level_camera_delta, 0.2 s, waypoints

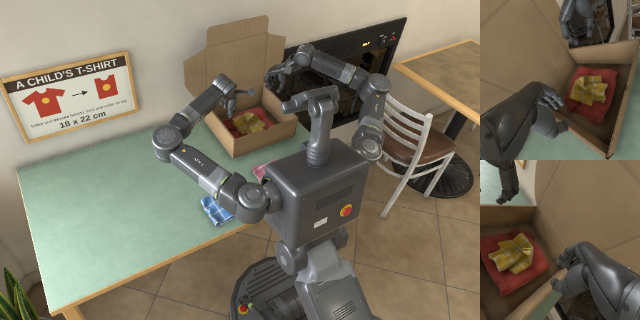R 193 970 1407, 0 100 0, -85 0 53, 30, tips 15 27 124, 21 71 125, 4 72 125, -13 72 122, -27 74 109. L 7 978 1250, 0 100 3, -13 3 -99, 31, tips 15 -24 124, 21 -69 125, 4 -69 125, -13 -70 122, -28 -72 109. Base. Camera 1157, 3 71 70, 100 -4 0

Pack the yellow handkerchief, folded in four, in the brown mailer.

R503500501500493500502t500497501i500499500m500498500r500499500l500499500 L531507508499490500495t500498500i500502500m500501500l500501500 B500500500
